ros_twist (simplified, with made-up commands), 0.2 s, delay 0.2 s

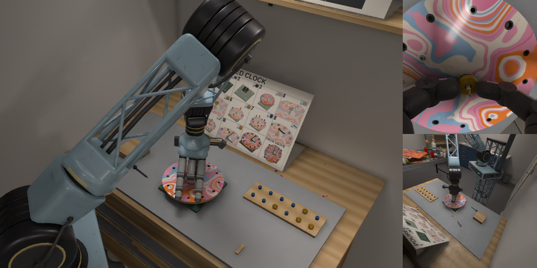R 510 327 921, -7 -11 -99, -49 -86 13, 18, tips 0 -24 157, 30 120 161, 0 17 159, -30 123 158. Camera 164 -516 1778, 32 74 -59, 92 -39 2

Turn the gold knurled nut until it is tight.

twist: {linear: {x: -0.003, y: 0.003, z: 0.000}, angular: {x: 0.00, y: 0.00, z: -1.81}}
gripper: {position: 0.003}
thumb: {thumb_x: 0.000, thumb_y: 0.000, thumb_z: 0.000}
index: {index_x: 0.000, index_y: -0.005, index_z: 0.003}
middle: {middle_x: 0.000, middle_y: 0.000, middle_z: 0.000}
ring: {ring_x: 0.000, ring_y: -0.015, ring_z: 0.011}
